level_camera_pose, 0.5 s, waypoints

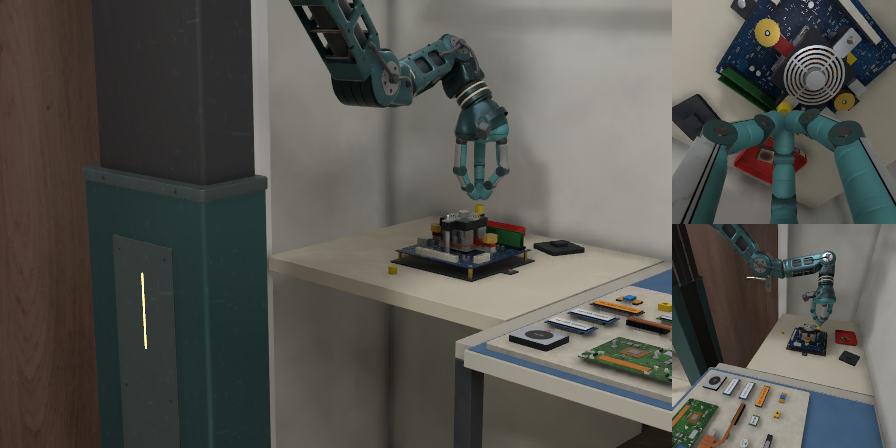R 252 375 1850, 0 100 -1, -82 0 58, 0, tips 0 -8 152, 7 4 152, -7 4 152. Base. Camera 496, 0 23 97, 100 1 0
R563594713500600499418500558000t500500500i500500500m500500500 B500500500

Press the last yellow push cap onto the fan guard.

R549594704500600500412500547027t500484500i514508500m486508500
